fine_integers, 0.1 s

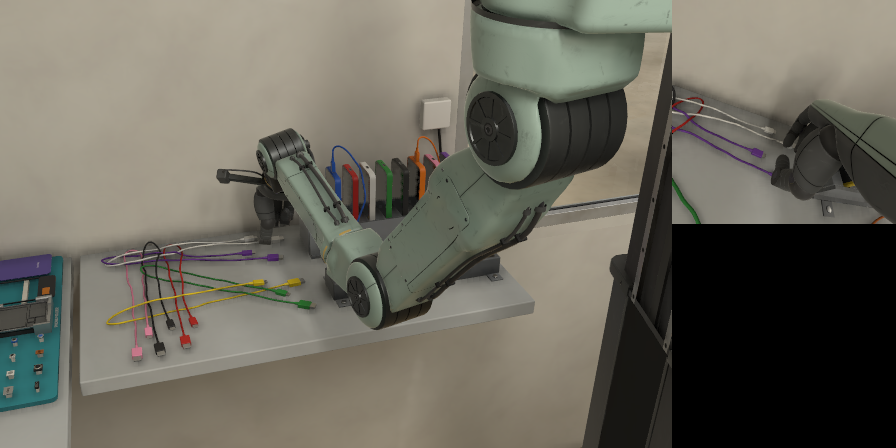R 394 -641 886, 12 0 -99, -1 -100 0, 6, tips 22 38 129, 24 75 131, 8 52 90, -13 49 80. Camera 285 672 1612, -2 -88 -47, -100 2 -1
39399,-64106,88599,31346,-208,1941,603,2242,3817,12900,2365,7464,13055,826,5197,8967,-1343,4861,7996

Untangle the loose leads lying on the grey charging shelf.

39971,-64036,88278,31345,-201,1916,614,2247,3788,12900,2366,7452,13034,824,5237,8935,-1341,4864,8005
